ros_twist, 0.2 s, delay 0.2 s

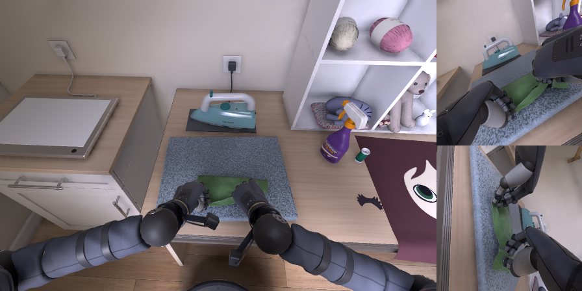R 402 -98 796, 39 -37 -85, 76 64 7, 7, tips 16 38 123, 23 60 125, 6 60 125, -10 41 63, -21 40 56. L 394 38 790, 12 -29 -95, -98 9 -15, 0, tips 16 -41 124, 22 -55 125, 4 -54 125, -13 -54 122, -28 -55 109. Base. Head 0 50. Camera 127 0 1379, 64 0 -77, 0 -100 0

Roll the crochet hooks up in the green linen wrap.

right_twist: {linear: {x: 0.001, y: -0.004, z: 0.016}, angular: {x: 0.04, y: 0.04, z: 0.02}}
right_gripper: {position: 0.024}
right_thumb: {thumb_x: 0.000, thumb_y: 0.000, thumb_z: 0.000}
right_index: {index_x: 0.000, index_y: 0.012, index_z: 0.000}
right_middle: {middle_x: -0.001, middle_y: 0.009, middle_z: 0.000}
right_ring: {ring_x: 0.000, ring_y: 0.000, ring_z: 0.000}
right_little: {little_x: 0.000, little_y: -0.001, little_z: 0.007}
left_twist: {linear: {x: 0.003, y: 0.000, z: 0.011}, angular: {x: 0.00, y: 0.00, z: 0.00}}
left_gripper: {position: 0.019}
left_thumb: {thumb_x: 0.000, thumb_y: 0.005, thumb_z: 0.000}
left_index: {index_x: -0.001, index_y: -0.012, index_z: -0.002}
left_middle: {middle_x: 0.000, middle_y: -0.015, middle_z: -0.001}
left_ring: {ring_x: 0.001, ring_y: -0.018, ring_z: 0.000}
left_little: {little_x: 0.000, little_y: -0.023, little_z: 0.000}
cmd_vel: {linear: {x: 0.000, y: 0.000}, angular: {z: 0.00}}
head: {pan: 0.00, tilt: 0.00}
